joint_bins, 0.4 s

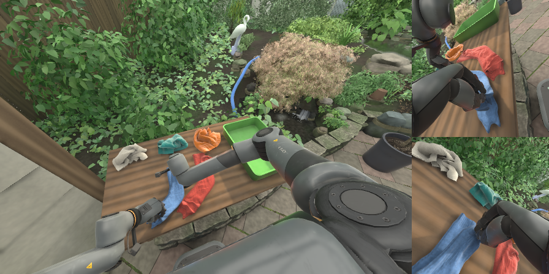R joints 57 33 -96 93 18 -63 102, 546 -1 73, -1 0 -100, 100 0 -1, 0, tips 17 45 121, 24 54 124, 6 55 124, -13 51 121. L joints 25 73 -86 128 3 -28 45, 339 116 75, 1 1 -100, -57 82 0, 0, tips 17 -44 121, 24 -57 124, 6 -55 123, -13 -52 121. Torso joints 773. Base. Camera 125 -26 747, 64 -23 -73, -33 -94 0

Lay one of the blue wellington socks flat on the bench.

128 111 129 106 131 133 126 0 128 128 128 128 128 128 128 128 128 128 128 128 128 131 129 117 132 142 125 0 128 128 128 128 128 128 128 128 128 128 128 128 128 128 128 128
